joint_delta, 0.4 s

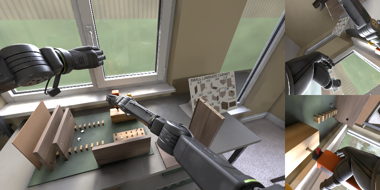R joints 65 2 -58 37 27 -18 -56, 801 -32 903, 89 -29 -36, 28 96 -9, 73, tips 13 -4 104, 18 82 105, 4 81 105, -10 82 102, -24 82 89. L joints 109 42 -88 108 53 -32 -28, 606 36 1228, 98 -6 -20, 6 100 0, 40, tips 12 -13 104, 17 -66 106, 3 -66 105, -11 -66 102, -23 -68 92. Torso joints 680. Base. Head -16 34. Camera 140 -23 1369, 80 -22 -56, -27 -96 0

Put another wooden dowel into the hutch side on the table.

R368600561828331336612499t500501500i500500500m500500500r500500500l500499500 L500500500500500501500501t500500500i500500500m500500500r500500500l500500500 B500500500
